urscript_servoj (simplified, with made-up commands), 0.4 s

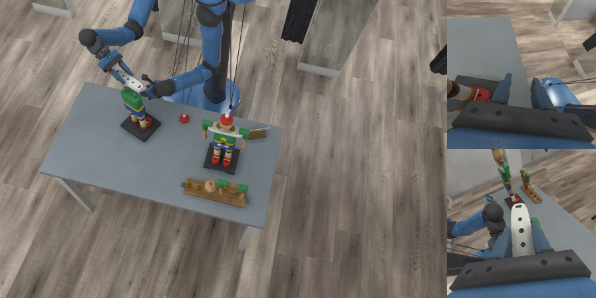R joints -26 43 88 60 -108 128, 495 197 354, -30 78 -56, 93 36 0, 41. L joints 15 -10 126 47 -103 113, 407 137 124, 26 -67 -70, -93 -36 0, 42. Torso joints 593. Base. Camera 736 1212 1637, -29 -35 -89, -83 55 5
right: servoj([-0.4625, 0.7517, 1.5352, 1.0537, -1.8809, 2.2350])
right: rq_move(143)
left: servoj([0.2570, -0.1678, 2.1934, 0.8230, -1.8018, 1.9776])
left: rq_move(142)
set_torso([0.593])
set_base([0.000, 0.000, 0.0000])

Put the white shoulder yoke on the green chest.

right: servoj([-0.4983, 0.8107, 1.4040, 1.0152, -1.8166, 2.1833])
right: rq_move(171)
left: servoj([0.2557, -0.1684, 2.1947, 0.8224, -1.8013, 1.9785])
set_base([0.000, 0.000, -0.0002])
